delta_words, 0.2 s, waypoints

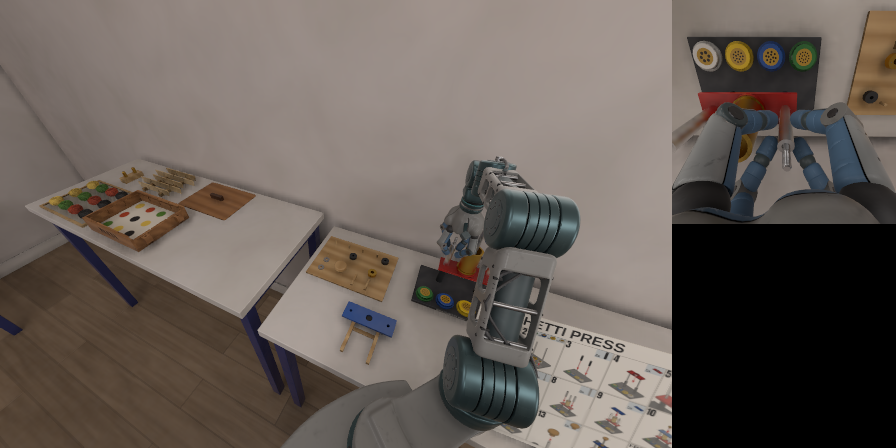R 373 578 569, 0 100 0, -35 0 94, 29, tips 0 -23 157, 24 0 157, 0 25 157, -23 0 157. Base. Camera 761, 0 64 77, 100 0 0

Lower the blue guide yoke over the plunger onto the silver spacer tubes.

R up 15 tipaway 0t500500500i501500500m500499500r500500500 B500500500
